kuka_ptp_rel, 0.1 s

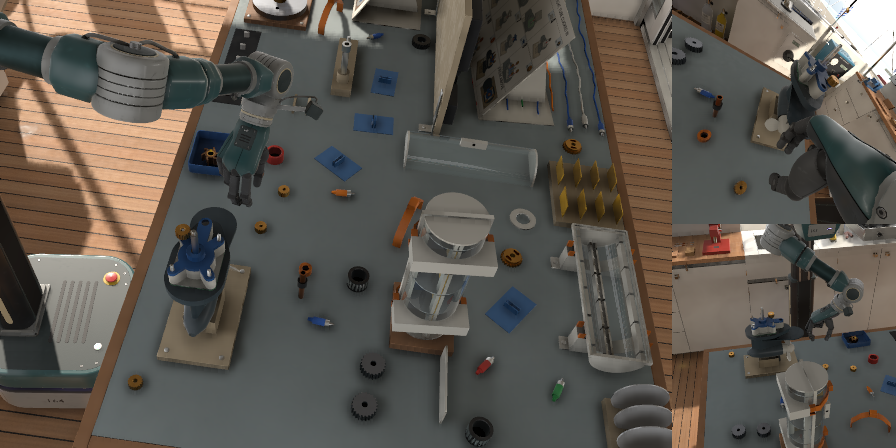R joints 90 21 -120 76 -91 98 -10, 547 -166 153, 2 -2 -100, -43 -90 1, 36, tips 15 22 124, 24 72 125, 7 72 125, -10 40 66, -22 39 59. Torso joints 830. Camera 596 -1042 1163, 9 62 -78, 100 -3 9

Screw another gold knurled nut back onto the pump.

PTP_REL {A1 -2.04, A2 -2.05, A3 -1.16, A4 -2.23, A5 -2.71, A6 -2.42, A7 -3.56}
GRIP(35.9)
